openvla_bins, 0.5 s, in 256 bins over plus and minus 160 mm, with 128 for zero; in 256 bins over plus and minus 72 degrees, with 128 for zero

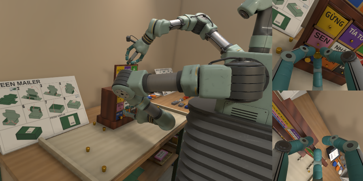R -38 -171 959, -59 60 54, 24 -51 83, 22, tips 0 -18 146, 17 9 146, -17 10 147. L -51 110 913, -81 -14 58, 31 -93 21, 11, tips 0 13 146, 12 -7 146, -12 -7 146. Base. Camera 456, 9 -97 -24

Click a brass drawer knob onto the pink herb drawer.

128 128 128 128 128 128 51 128 128 128 128 128 128 129 128 128 122 127 132 130 128 130 0 128 128 128 128 128 128 128 128 128 128 128 128
